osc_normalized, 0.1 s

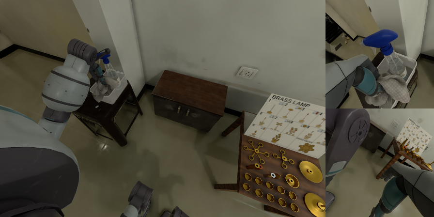R 107 -302 341, 0 0 -100, 100 0 0, 119, tips 21 -14 152, 30 130 154, 6 130 155. L 518 623 662, -6 -18 -98, -26 -95 18, 0, tips 20 -47 153, 30 -63 155, 6 -61 153. Base. Head 30 58. Camera 238 34 1214, 46 26 -85, 50 -87 0

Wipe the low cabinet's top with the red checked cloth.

[0.000, 0.000, 0.000, 0.000, 0.000, 0.000, -1.00, 0.000, 0.000, 0.000, 0.000, 0.000, 0.000, 0.000, 0.000, 0.000, -0.001, 0.001, -0.100, 0.000, 0.000, 0.000, 1.00, 0.000, 0.000, 0.000, 0.000, 0.000, 0.000, 0.000, 0.000, 0.000, 0.000, 0.000, 0.000, 0.000, 0.000]
